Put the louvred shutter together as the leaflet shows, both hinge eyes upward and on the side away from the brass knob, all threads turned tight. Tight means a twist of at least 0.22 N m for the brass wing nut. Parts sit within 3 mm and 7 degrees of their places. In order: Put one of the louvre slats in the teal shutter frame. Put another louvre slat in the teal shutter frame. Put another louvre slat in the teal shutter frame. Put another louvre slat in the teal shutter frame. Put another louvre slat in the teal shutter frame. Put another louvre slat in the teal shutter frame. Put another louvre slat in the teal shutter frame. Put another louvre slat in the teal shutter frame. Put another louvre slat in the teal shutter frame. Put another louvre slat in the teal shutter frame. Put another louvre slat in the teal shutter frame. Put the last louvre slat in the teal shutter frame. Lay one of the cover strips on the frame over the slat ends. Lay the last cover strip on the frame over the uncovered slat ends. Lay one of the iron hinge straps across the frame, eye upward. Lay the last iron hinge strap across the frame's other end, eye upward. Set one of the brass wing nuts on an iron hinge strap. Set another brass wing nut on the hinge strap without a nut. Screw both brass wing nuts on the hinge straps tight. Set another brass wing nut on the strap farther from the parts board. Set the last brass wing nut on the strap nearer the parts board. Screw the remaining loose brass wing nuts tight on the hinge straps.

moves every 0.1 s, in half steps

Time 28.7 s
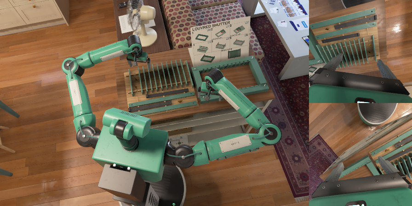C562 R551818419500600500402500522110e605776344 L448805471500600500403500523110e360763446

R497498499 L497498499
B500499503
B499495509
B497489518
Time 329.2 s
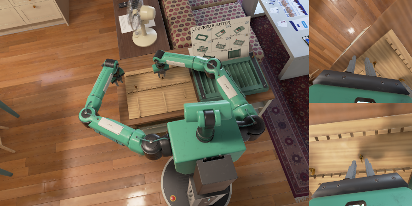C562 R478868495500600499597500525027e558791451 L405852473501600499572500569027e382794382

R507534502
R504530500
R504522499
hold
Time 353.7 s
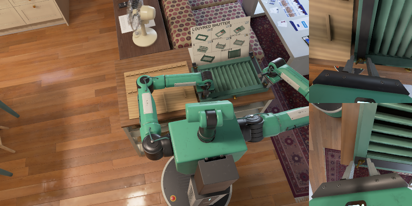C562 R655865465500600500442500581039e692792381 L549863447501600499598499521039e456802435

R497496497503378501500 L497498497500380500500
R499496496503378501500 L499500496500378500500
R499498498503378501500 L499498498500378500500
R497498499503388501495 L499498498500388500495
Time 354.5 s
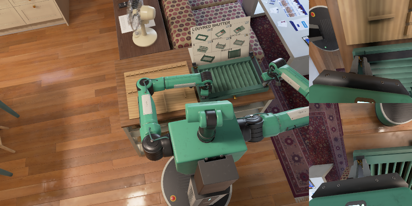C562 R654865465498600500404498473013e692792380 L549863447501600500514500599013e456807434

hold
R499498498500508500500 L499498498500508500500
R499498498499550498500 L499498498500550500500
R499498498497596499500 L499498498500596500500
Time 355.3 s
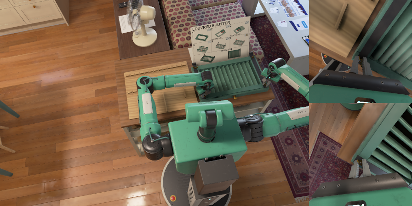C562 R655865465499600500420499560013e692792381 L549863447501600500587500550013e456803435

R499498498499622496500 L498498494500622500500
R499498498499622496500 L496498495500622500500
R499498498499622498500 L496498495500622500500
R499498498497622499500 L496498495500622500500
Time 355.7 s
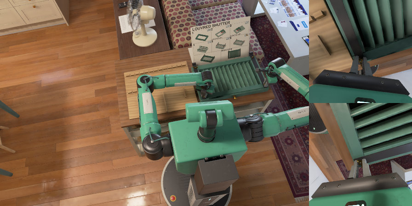C562 R655865465500600499497501600013e692793381 L549863447500600500593499463013e457801435

R499498498497622499500 L494498496500622500500
R499498498499622496500 L494498496500622500500
R499498498499622496500 L494498496500622500500
R499498498497622497500 L495498498501622502500
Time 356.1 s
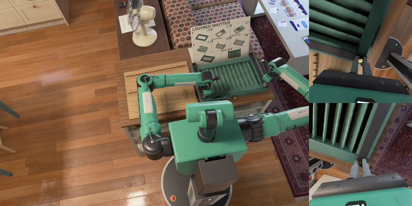C562 R655865465499600498583502556013e692793381 L550863447501600500518500402013e457799435

R497498499497622497500 L493498498501622502500
R497498499499620496500 L493498498501620502500
R497498499499622498500 L493498498501620502500
R497498499497624499500 L494498500501622502500
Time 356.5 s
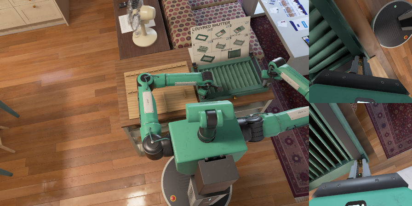C562 R654865465498600498596501471013e692793381 L549863447500600500435500424013e457797436

R499498498497622499500 L494498500503622501500
R499498498497622497500 L494498500502624499500
R497498499497622497500 L494498502500622500500
R497498499497622497500 L496498501501622502500
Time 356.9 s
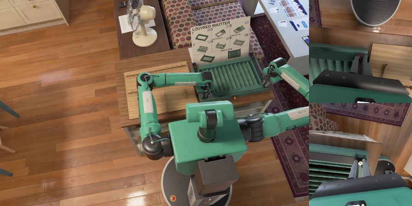C562 R654865465497600498547500412013e692793381 L549864447501600500400501493013e457795436

R499498498497622499500 L496496501503622501500
R499498498497622499500 L496496501502622499500
R499498498497624499500 L498496501502622499500
R499498498497616497500 L498496501502614499500
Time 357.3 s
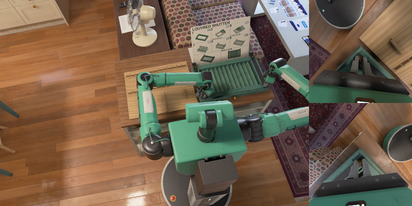C562 R654865465497600500450499413013e692792380 L549864447500600500441500580013e457794436

R499498498497572499500 L498496501502572499500
L498496501502528499500
R497498499500504500500
hold
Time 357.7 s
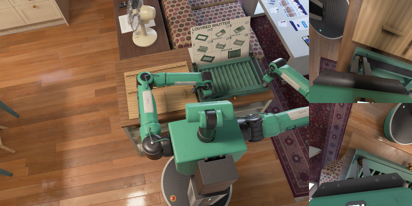C562 R654865465497600500425498434013e692792380 L549864447500600500470500595013e457794436

hold
R499496498500500500526 L498496501500498500526
hold
hold
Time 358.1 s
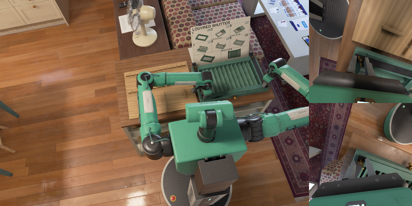C562 R655865465497600500425498434039e692792380 L549863447500600500469500595035e458793436

L499498496
R497498497500492500500 L499498496502492499500
R497498497501450502500 L499498496500450500500
R499498496503406501500 L497498499500404500500
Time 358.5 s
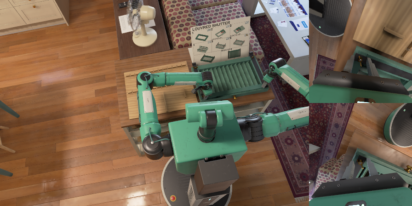C562 R654865465497600500436498423039e692792380 L549863447500600500456500590039e457794436

R499496498503384501500 L497500499500382500500
R499496498503378501500 L499498498500378500500
R499498496503378501500 L499498496499378498500
R499498496503378501500 L499498496500378500500
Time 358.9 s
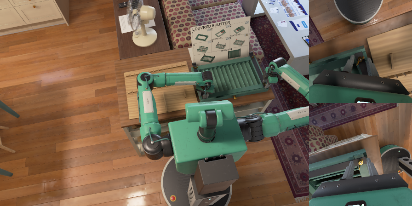C562 R654865465497600498518499402039e692793381 L549863447500600500403500523039e457795436

R499498496503378501500 L497498499500380500500
R499498498503378501500 L499498498500380500500
R499498498503378501500 L499498498500378500500
R499496498503378503500 L499498496500378500500
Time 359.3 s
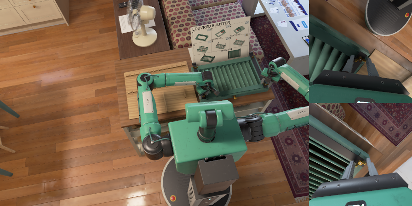C562 R655865465498600497588500453039e692794381 L549863447500600500421499438039e457797436

R499496498503380503500 L497498497500378500500
R499498498503380501500 L497498497500378500500
R497498499503378501500 L499498498500378500500
R499498498503378501500 L499498498500380500500
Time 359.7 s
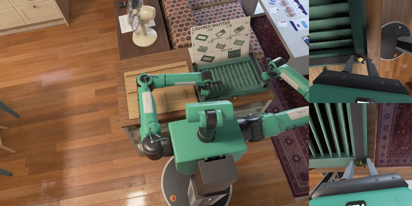C562 R655865465499600497592502539039e692794382 L549863447500600499499499400039e457799435

R499496498503378501500 L499498498500378500500
R499496498503378503500 L499500496501378502500
R499498496503378503500 L499500496501378502500
R499498496503378501500 L499498498500378500500
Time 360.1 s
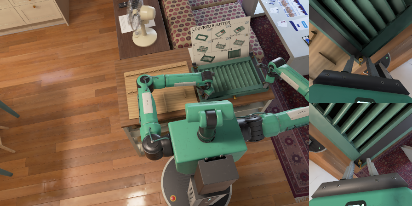C562 R655865465500600499527501596039e692793381 L549863447500600499577499437039e457801435

R497498499503378501500 L499498498500378500500
R497496499503378501500 L497498499500378500500
R499498498503378501500 L499498498500378500500
R499498498503378501500 L499498498500378500500
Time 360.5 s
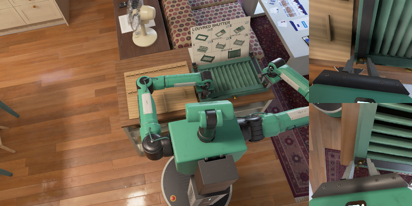C562 R655865465500600500442500581039e692793381 L549863447501600499598499521039e456804435

R499498498503378501500 L499498498500378500500e502508499
R497496499503378501500 L497498499501378502500
R497496497503378501500 L499498496501380502500
R499498496503386501495 L499500496500386500495
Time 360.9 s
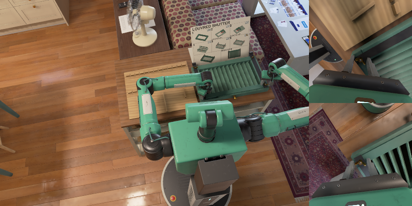C562 R654865465498600501400498505039e692792380 L549863447501600500545500589039e456806434

R499500498501428502500 L499500498500428500500
R499500498500474500464 L497500499500472500467
L499500498
hold
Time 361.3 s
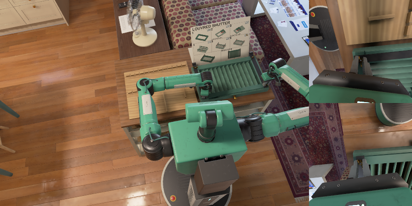C562 R655865465498600501404498473013e692792380 L549863447501600500513500599013e456807434

R497498499500500500500
R497498499500508500500 L499500498500510500500
R499498498500550500500 L499500498500552500500
R499498498497596499500 L499500498500596500500
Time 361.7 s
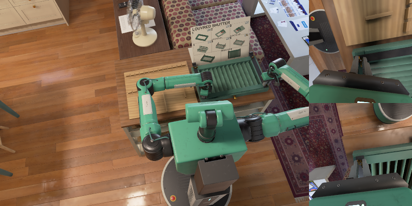C562 R655865465498600501401498488013e692792380 L549863447501600500529500596013e456807434

R499498498497616499500 L499500496500616500500
R499498498497620499500 L499500496500620500500
R499498498497622499500 L499500496500622500500
R499498496497622497500 L498500494500622500500
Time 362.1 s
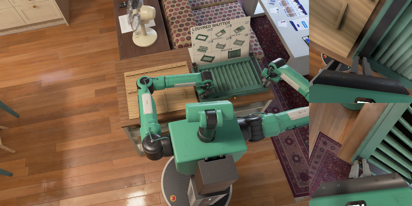C562 R655865465499600500427499568013e692793380 L549864447501600500592500540013e457804435

R499498496499622496500 L498500494500622500500
R499498498499622498500 L496500495500622500500
R499498498499624498500 L496498495500624500500
R499498498497622499500 L496498495500622500500
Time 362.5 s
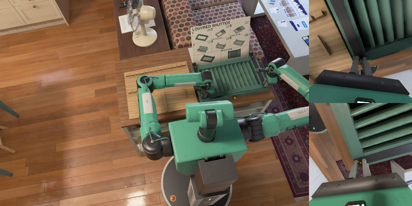C562 R655865465500600499496501600013e692794381 L549864447501600500593499464013e457801435

R499498498497622499500 L494498496498622501500
R497498499499622498500 L494498496501622502500
R497498499499624496500 L494498496501624502500
R497498499497622497500 L492498496501622502500
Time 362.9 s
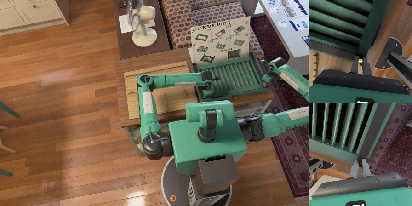C562 R655865465499600498576502565013e692794381 L550864447501600500529500404013e457799435

R497498499497622499500 L493498498501622502500
R497498499499622498500 L493498498501622502500
R499498498499620496500 L493498498501620502500
R497498499497622497500 L494498500501622502500
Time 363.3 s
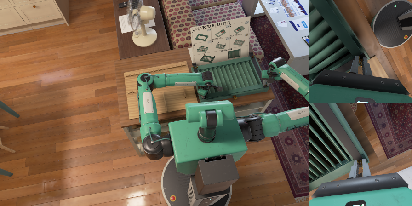C562 R655865465498600498596501470013e692794381 L550864447500600500434500424013e457797436

R497498499497622499500 L494498500501622502500
R497498499497622499500 L494498500503622501500
R497498499497622499500 L494498502502622499500
R497498499497622497500 L496498501502620499500
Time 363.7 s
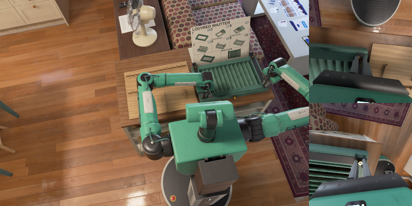C562 R654865465497600498537500407013e692794381 L549864447500600500400500504013e457795436

R497498499497624497500 L496498501502622499500
R499498498497622499500 L496498501502622499500
R499498498497622499500 L496498501502622499500
R499498498497614499500 L498498501502614499500
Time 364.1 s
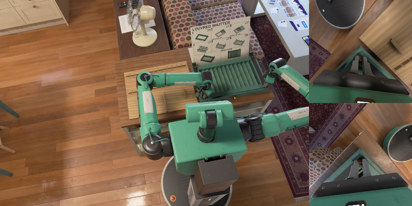C562 R654865465497600500450498414013e692793380 L549864447501600500441501581013e457794436

R499498498497572499500 L498498501502572499500
hold
R497498499500504500500
hold
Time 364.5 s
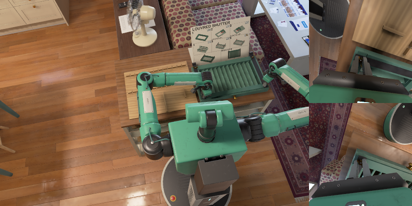C562 R654865465497600500425498434013e692793380 L549864447501600500469500595013e457794436

hold
R499496498500500500526 L498498501500500500527
hold
L499496498
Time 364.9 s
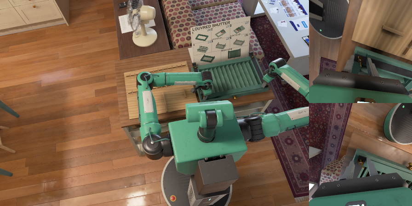C562 R655865465497600500425498434039e692793380 L549864447501600500470501595040e457794436

hold
R499496496500492500500 L499496496502492499500
R497496497501450502500 L497498499502450499500
R497498497503406501500 L497498499500404500500
